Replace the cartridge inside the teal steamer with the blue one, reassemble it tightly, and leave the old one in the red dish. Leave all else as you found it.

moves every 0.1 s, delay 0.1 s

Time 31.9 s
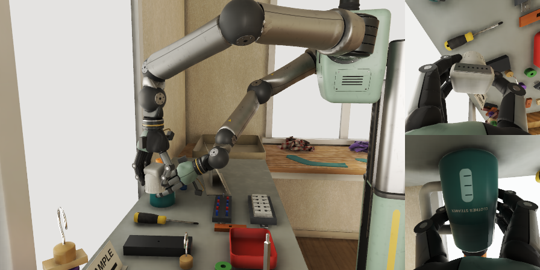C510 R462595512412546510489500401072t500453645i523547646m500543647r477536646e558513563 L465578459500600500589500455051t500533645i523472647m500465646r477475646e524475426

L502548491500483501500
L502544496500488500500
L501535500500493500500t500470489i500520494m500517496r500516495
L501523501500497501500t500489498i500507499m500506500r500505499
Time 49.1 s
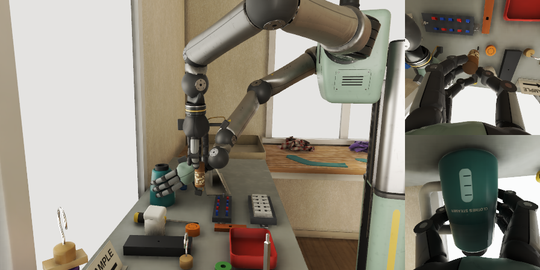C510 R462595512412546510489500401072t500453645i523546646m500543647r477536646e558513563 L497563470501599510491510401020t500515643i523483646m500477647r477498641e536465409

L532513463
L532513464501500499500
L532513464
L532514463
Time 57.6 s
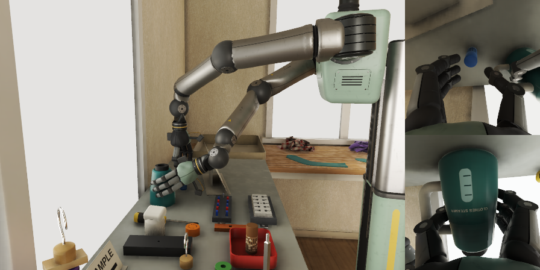C510 R462595512412546510489500401072t500453645i523546646m500543647r477536646e558514563 L477586549501600505474505404046t500532645i523469646m500469647r477469646e521484493

L502508499502490500500t500499500i500500501m500501500r500500501
L502509499501494500500t500492498i500504499m500504499r500504499
L502509500501497500500t500499500i500501500m500501500r500501500
L502509501t500496500i500504500m500504500r500504500
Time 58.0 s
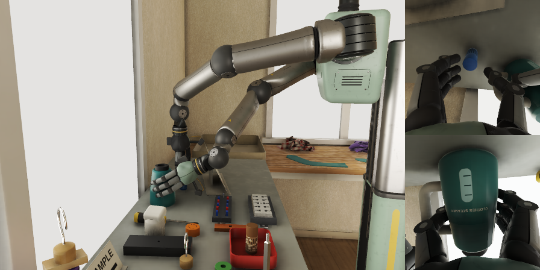C510 R462595512412546510489500401072t500453645i523546646m500543647r477536646e558514563 L477591548501600508490508401041t500529644i523471646m500471646r477471646e521489490

L501505500500500500500t500495501i500506501m500507501r500506501
Lt500491500i500510500m500510500r500510500
L502499499t500489500i500512500m500511500r500511500
L502499499t500492499i500506499m500506499r500506499
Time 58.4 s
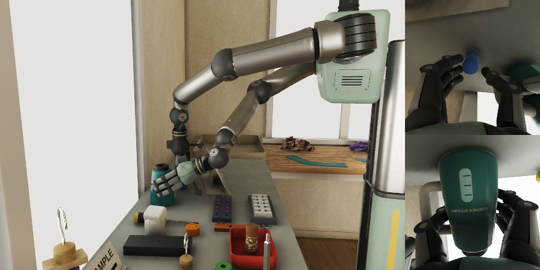C510 R462595512412546510489500401072t500453645i523546646m500543647r477536646e558513563 L477593549501600508490508401031t500525645i523476647m500476647r477476647e521490491

Lt500484494i500509497m500509497r500508497
Lt500475488i500512495m500513495r500512495
Lt500475488i500513495m500514495r500511496
Lt500476488i500516494m500517494r500510497
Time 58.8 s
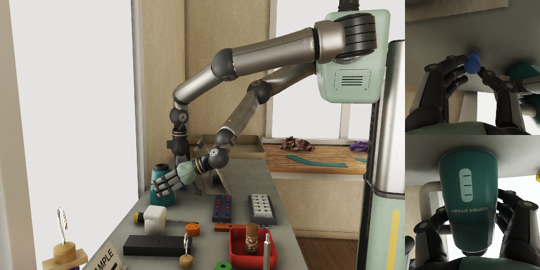C510 R462595512412546510489500401072t500453645i523546646m500543647r477536646e558514563 L477593548501600508490508401017t500517643i523482646m500481646r477487644e521490491

Li500519493m500519493
L502497500t500477488m500520493r500504499
L502493500i500520493
L502488499
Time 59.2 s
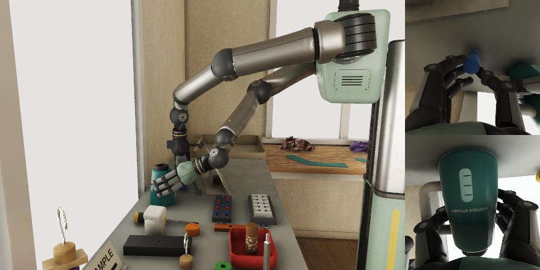C510 R462595512412546510489500401072t500453645i523546646m500543647r477536646e558514563 L477593549501600508490508401016t500515643i523481646m500481646r477497641e521489491

L502482499
L501478499
L501481500
L502489500
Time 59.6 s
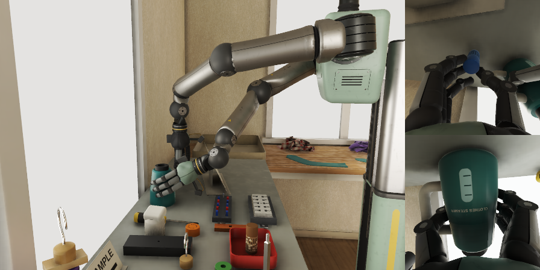C510 R462595512412546510489500401072t500453645i523546646m500543647r477536646e558514563 L477585549501600508490508401016t500515643i523481647m500481647r477497641e519485488

L502494500t500476488i500520492m500521492
hold
hold
Lt500475487i500521492r500501500
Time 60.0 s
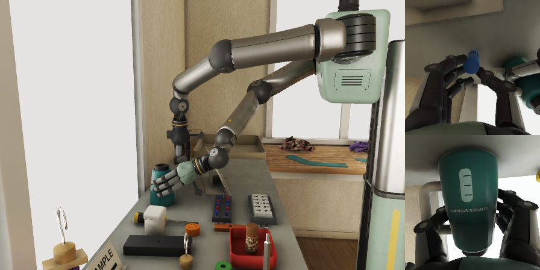C510 R462595512412546510489500401072t500453645i523546646m500543647r477536646e558514563 L477583549501600508490508401015t500514643i523481647m500481646r477498641e519484488

Li500522491m500522491
Lt500476487
Li500521491m500521491
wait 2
L502494500t500477488m500521492
L501486499
L499474496500500499500
L498463492
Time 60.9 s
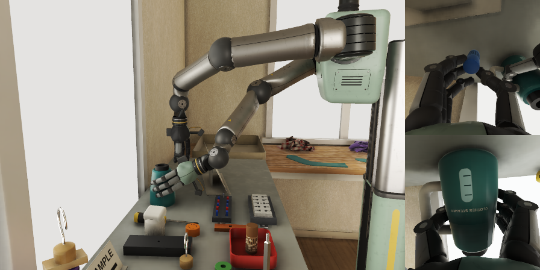C510 R462595512412546510489500401072t500453645i523546646m500543647r477536646e558513563 L477579548501600508490508401016t500514643i523481647m500481647r477498641e519483487

L495457485500500499500e497473487
L491456477e497468484
L486459469500499498500e497468481
L484467463e499475482
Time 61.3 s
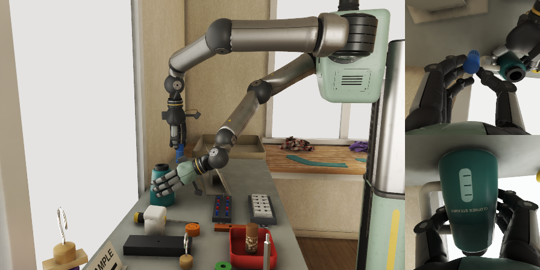C510 R462595512412546510489500401072t500453645i523546646m500543647r477536646e558513563 L474561540502600508490509401016t500514643i523481647m500481647r477498641e517471480

L481474458500500498500e500479482
L481482457e500486483
L481491459500500499500e500494486
L484500465
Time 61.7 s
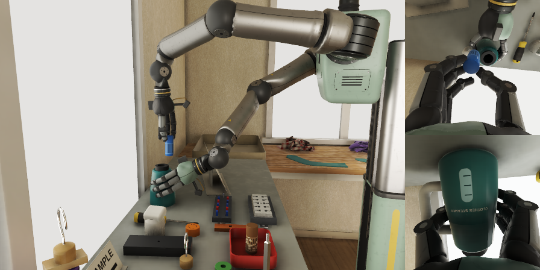C510 R462595512412546510489500401072t500453645i523546646m500543647r477536646e558514563 L464551520505599509491510401015t500514643i523481647m500481647r477498641e516460467

L490505477t500478489
L497506489
L500505497
hold
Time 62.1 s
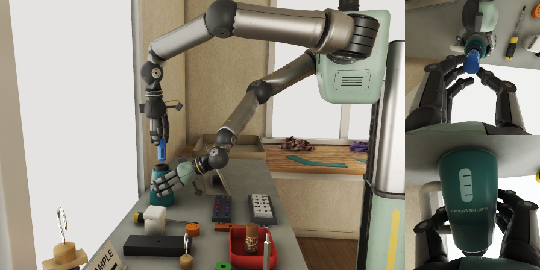C510 R462595512412546510489500401072t500453645i523546646m500543647r477536646e558514564 L461554513505599509491510401016t500515643i523481647m500481647r477498641e516461465

hold
hold
L502499500
hold
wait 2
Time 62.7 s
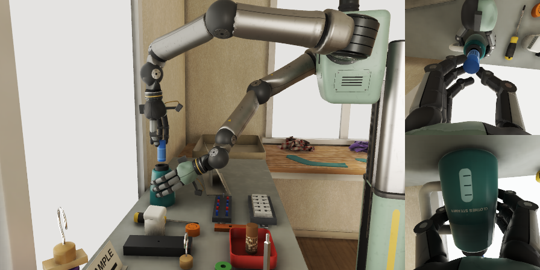C510 R462595512412546510489500401072t500453645i523546646m500543647r477536646e558514564 L460554513505599509491509401016t500515643i523481647m500481647r477498641e516462465

L502499500500500499500
hold
L502501501
L502503502500500499500
L502506502
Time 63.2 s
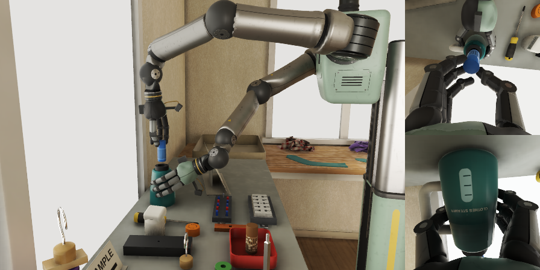C510 R462595512412546510489500401072t500453645i523546646m500543647r477536646e558514564 L460555513506599509491510401016t500515643i523481647m500481647r477498641e516462466

L502508501
L502509500t500479490m500521491r500499500
L502509500
L502509500
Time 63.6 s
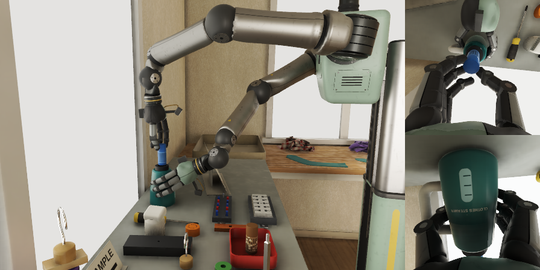C510 R462595512412546510489500401072t500453645i523546646m500543647r477536646e558514564 L460558514507599509491510401016t500515643i523481647m500481646r477498641e516465467

L502508500
L503507500499500500500
Lt500477489i500521491m500522491r500501500
hold
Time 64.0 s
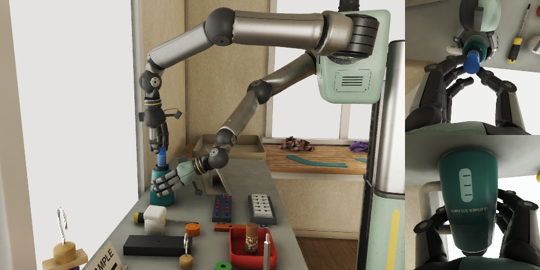C510 R462595512412546510488500401072t500453645i523546646m500543647r477536646e558514564 L460561514507599509491510401015t500515643i523481646m500482646r477497641e516466468

hold
L503510500
L503518500
L503524500
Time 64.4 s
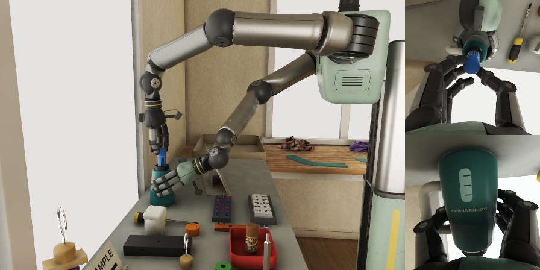C510 R462595512412546510488500401072t500453645i523546646m500543647r477535646e558514564 L460562514507599509491509401015t500515643i523482646m500482646r477498641e516467468

L503526500
L503525499t500478490m500521491
L503522499t500483493i500516494m500516494
Lt500494498i500506498m500506498
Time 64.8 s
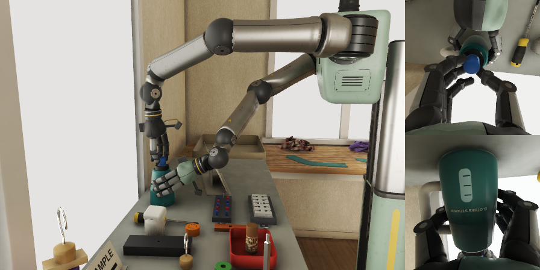C510 R462595513412546510488500401072t500453645i523546646m500543647r477535646e558514564 L460571514507599509491509401015t500515643i523482646m500482646r477498641e515472470

L503505500t500501500i500499500m500499500
Rt500541490i500472496m500474495 L503503500r500499500
L503500500t500501500r500498500
L503495500t500502500i500500499m500500499
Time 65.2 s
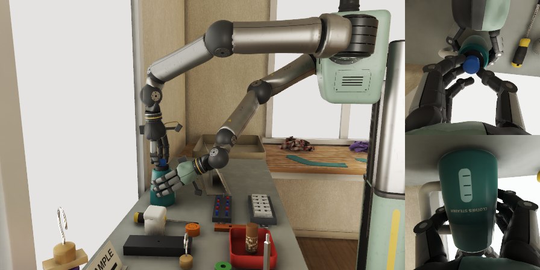C510 R462595512412546510488500401072t500453645i523546646m500542647r477535646e558514564 L460572514507599508491509401019t500516643i523479647m500479647r477498641e515474471

L503490499t500503501i500498500m500498500r500496501
L505484495499500502500t500508501i500494500m500493500r500488503
L506481490496500503500t500512501i500492500m500490500r500481504
L507487485494500504500t500510501i500494500m500493500r500482504
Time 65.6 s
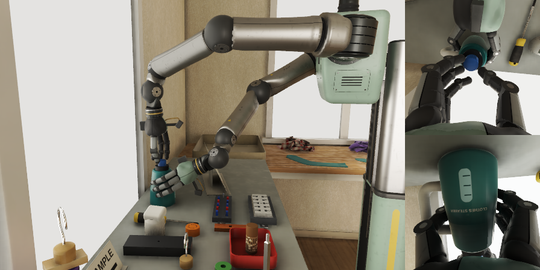C510 R462595512412546510489500401072t500453645i523546646m500542647r477535646e558514564 L461568512505600507491507401027t500521644i523476646m500476646r477491643e515471468

L507495485494500504500t500506501i500498500m500498500r500487503
L506501490496500503500i500501500m500502500r500493501
L503506497r500496501
L502512500
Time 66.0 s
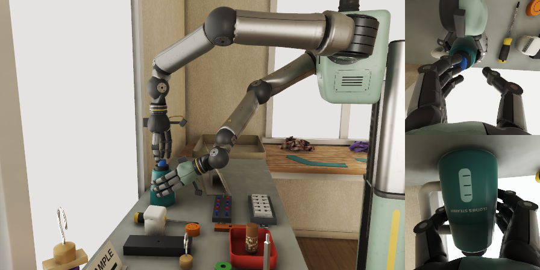C510 R462595512412546510489500401072t500453645i523546646m500542647r477535646e558514564 L463566507500600500491500400039t500528645i523473646m500472646r477475646e516467462

L502515501
L502513499
Lm500497503r500499500
hold
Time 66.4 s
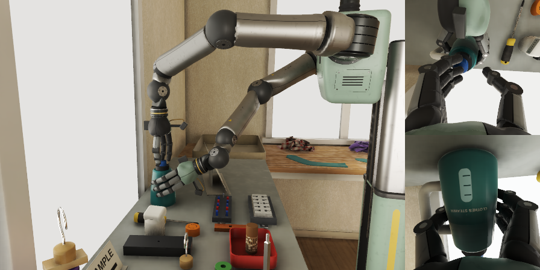C510 R463595513412546510488500401072t500453645i523546646m500542647r477535646e558514563 L463569508500600501490501400036t500529645i523473646m500475644r477474646e515469462

Lm500496504
L501508496m500496505
L501503497m500495505
L501497497t500502500i500498500m500493505r500498500
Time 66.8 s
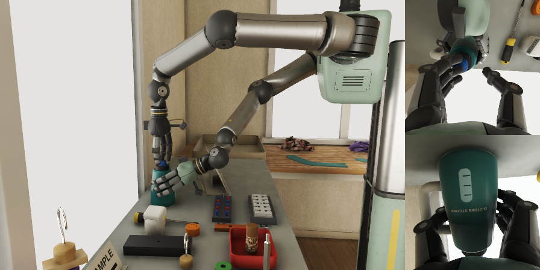C510 R462595513412546510488500401072t500453645i523546646m500542647r477535646e558514563 L463568508500600502490502400036t500529645i523473646m500475645r477473646e515469462

L502494498t500506500i500494500m500489504r500494500e500493504
L503490498t500509500i500491500m500484502r500491500
L508486492m500487500
L513487483m500497498
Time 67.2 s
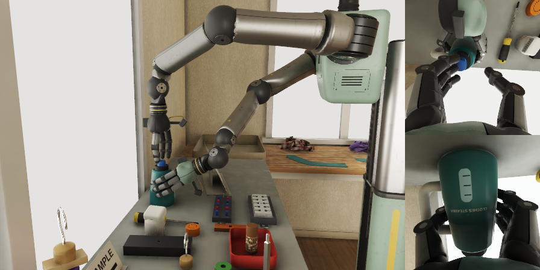C510 R462595512412546510489500401072t500453645i523546646m500542647r477535646e558513563 L464565505500600500491500400057t500535645i523466646m500460649r477466647e516465459

L518494472m500503497
L523502463
L525509460m500503499
L525514460m500501500
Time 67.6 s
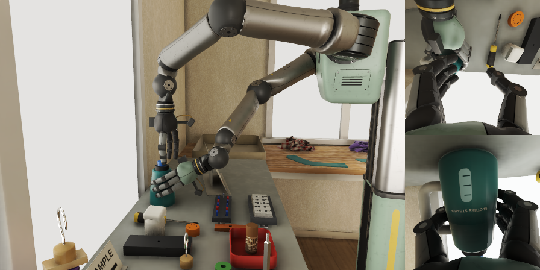C510 R462595512412546510489500401072t500453645i523546646m500542647r477535646e558514563 L471564493500600500491500400056t500537645i523464646m500463647r477464646e518463446

L525518461
L524520463
L524522463e513508470
L524525463
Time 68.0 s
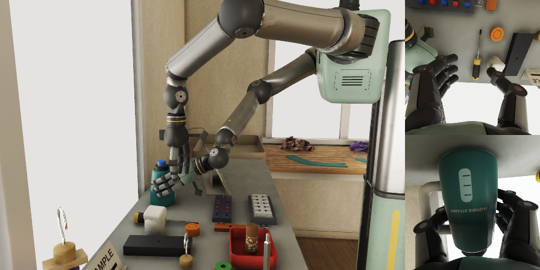C510 R462595512412546510489500401072t500453645i523546646m500542647r477535646e558513564 L481573476500600500490500400056t500537645i523464646m500464647r477464646e524466428

L522528465
L521531468
L517531475e510521484
L512528483e506520491
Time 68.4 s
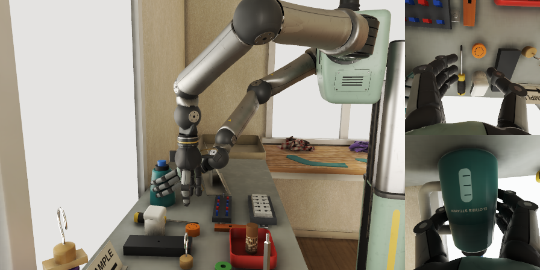C510 R462595512412546510489500401072t500453645i523546646m500542647r477535646e558514564 L491588460500600500491500400056t500537645i523464646m500464647r477464646e532474414

L507521490e503513497
L503512497
L502506500
hold
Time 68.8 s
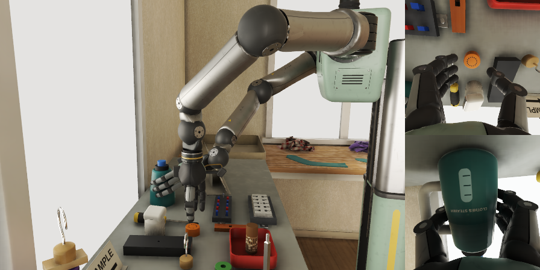C510 R462595512412546510488500401072t500453645i523546646m500542647r477535646e559513563 L493595457500600500491500400056t500537645i523464646m500464647r477464646e532478413

hold
L501499500
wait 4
L501499501
hold
L501498501
hold
L501499501
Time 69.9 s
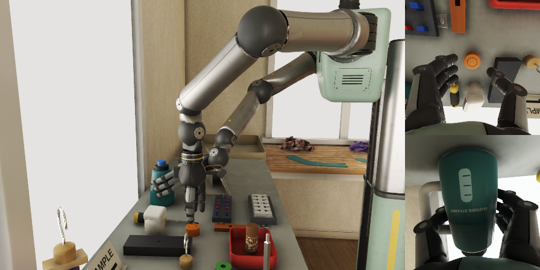C510 R462595512412546510488500401072t500453645i523546646m500542647r477535646e559513563 L493595457500600500491500400056t500537645i523464646m500464647r477464646e532478413

hold
L501502500
L500506499
L500513499t500497500i500503500m500503500r500503500
L500522500i500501500m500502500r500502500
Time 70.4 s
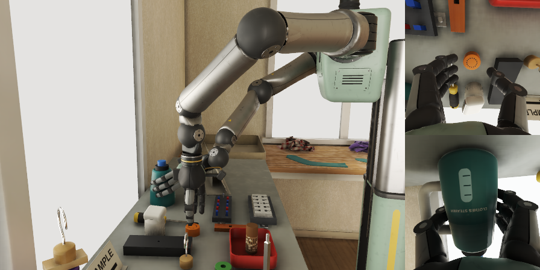C510 R462595512412546510488500401072t500453645i523546646m500542647r477535646e559513563 L492598457500600500491500400055t500537645i523465646m500464647r477464646e532480414

L500523500t500499500r500501500
L501517500t500496500i500503500m500504500r500503500
L501509500501500500500t500493500i500507500m500507500r500507500
Lt500490500i500510500m500510500r500510500
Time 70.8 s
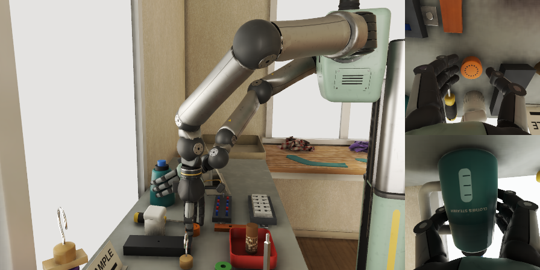C510 R462595512412546510488500401072t500453645i523546646m500542647r477535646e558513563 L492606457501600500491500400050t500535645i523467646m500467647r477467647e531484416

Lt500488500i500512500m500511500r500512500
Lt500491500i500508500r500508500
Lt500497499i500499500m500502499r500499500
L501496501t500495497i500498499m500505498r500498499
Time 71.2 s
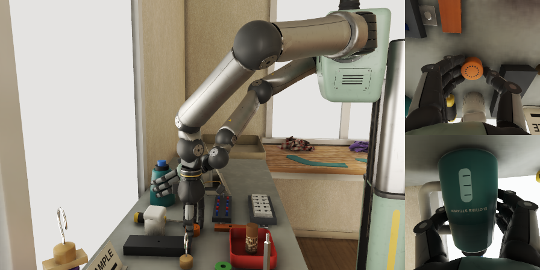C510 R462595512412546510489500401072t500453645i523546646m500542647r477535646e559513563 L492606456501600501491501400037t500527646i523478646m500472648r477478647e531484416

L501490501t500492497i500499499m500507497r500499499
L500480503
L498470508t500491498i500503500m500510498r500504500
L493464517e493483507
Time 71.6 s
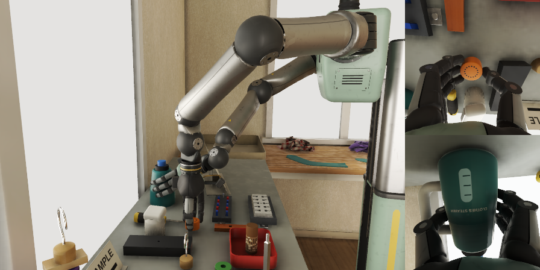C510 R462595512412546510489500401072t500453645i523546646m500542647r477535646e559513563 L491598458500600501491501400037t500526644i523477646m500471647r477477646e531481415

L487462527m500511498
L483462534i500502499m500512497
L481463539m500513497
L482467540
